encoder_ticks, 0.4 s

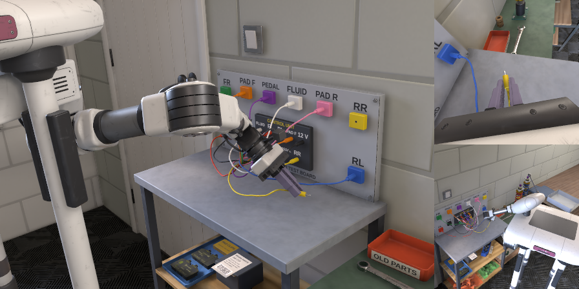R joints 91 106 -108 118 -125 86 119, 597 -408 72, 5 -70 -71, -100 -7 0, 11. Torso joints 593. Camera -343 -784 572, 79 51 -34, 52 -85 -7
3084,3250,817,3390,621,3028,3404,11,593

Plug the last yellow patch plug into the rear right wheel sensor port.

3204,3284,954,3414,653,2909,3141,0,592
